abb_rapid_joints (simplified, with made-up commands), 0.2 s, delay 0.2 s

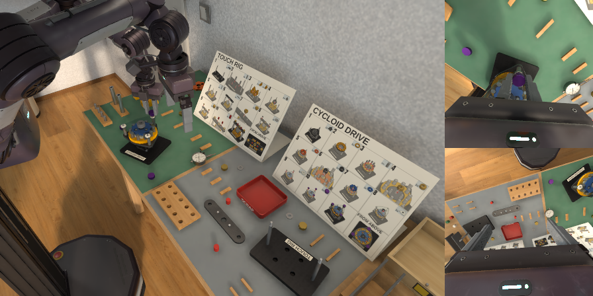R joints -31 146 46 95 -83 45 135, 485 -242 399, 0 0 -100, 0 100 0, 110. L joints 104 33 -115 97 -71 9 22, 499 156 141, 0 0 -100, 76 -65 0, 24. Torso joints 781. Base. Camera 300 -854 869, 33 65 -68, 89 -45 0
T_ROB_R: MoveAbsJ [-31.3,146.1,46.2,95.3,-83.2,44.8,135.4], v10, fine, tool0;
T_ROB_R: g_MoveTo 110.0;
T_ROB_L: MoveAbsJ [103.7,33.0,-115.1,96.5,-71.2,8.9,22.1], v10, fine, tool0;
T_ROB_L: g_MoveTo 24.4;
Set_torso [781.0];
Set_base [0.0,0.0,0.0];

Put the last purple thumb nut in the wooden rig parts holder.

T_ROB_R: MoveAbsJ [-31.3,146.0,46.2,95.4,-83.2,44.7,135.5], v10, fine, tool0;
T_ROB_L: MoveAbsJ [102.3,33.7,-113.3,96.6,-72.1,7.8,75.7], v40, fine, tool0;
T_ROB_L: g_MoveTo 0.3;
Set_torso [782.0];
Set_base [-0.1,-0.1,0.0];
